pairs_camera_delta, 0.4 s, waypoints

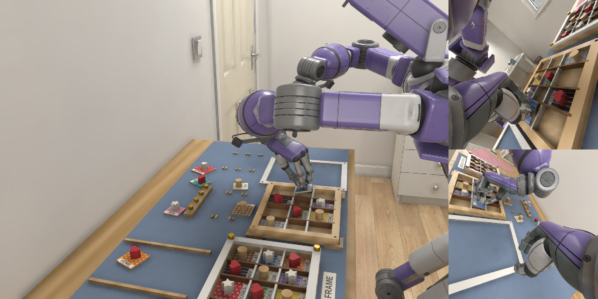R 208 -46 1253, 5 93 37, -83 24 -50, 30, tips 15 24 124, 24 70 126, 7 69 125, -10 40 66. L 203 86 1043, 41 87 27, -57 1 82, 7, tips 14 -34 124, 24 -55 126, 6 -56 125, -10 -43 56. Base. Camera 531, -5 -93 -37

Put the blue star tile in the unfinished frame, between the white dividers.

R: position x=+0 y=-1 z=-1 grip=-1 thumb thumb_x=+0 thumb_y=+0 thumb_z=+0 index index_x=+0 index_y=+0 index_z=+0 ring ring_x=+0 ring_y=+0 ring_z=+0 | L: position x=+3 y=+5 z=+4 rotation rx=+1.4 ry=+1.2 rz=-4.5 grip=-7 thumb thumb_x=+1 thumb_y=-14 thumb_z=-4 index index_x=-2 index_y=+8 index_z=-3 middle middle_x=+0 middle_y=+8 middle_z=-4 ring ring_x=+0 ring_y=+1 ring_z=+0 | base forward=+0 left=+0 turn_left=+0.0
